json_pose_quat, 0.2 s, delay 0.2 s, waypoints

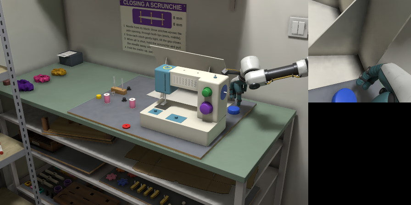R 319 -675 886, 0 0 -100, 18 -98 0, 67, tips 15 6 125, 24 88 125, 6 88 125, -10 40 67, -21 39 60. Base. Camera 546 835 1570, 9 -90 -42, -100 -9 -2
{"arm": {"position": [0.319, -0.675, 0.886], "rotation": [0.001, -0.996, -0.092, 0.001], "gripper": 0.067, "thumb": [0.015, 0.006, 0.125], "index": [0.024, 0.088, 0.125], "middle": [0.006, 0.088, 0.125], "ring": [-0.010, 0.040, 0.067], "little": [-0.021, 0.039, 0.060]}, "base": [0.000, 0.000, 0.000]}

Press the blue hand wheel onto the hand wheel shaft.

{"arm": {"position": [0.323, -0.690, 0.848], "rotation": [0.003, -0.996, -0.091, 0.002], "index": [0.023, 0.088, 0.125], "little": [-0.021, 0.039, 0.061]}, "base": [0.000, 0.000, -0.001]}
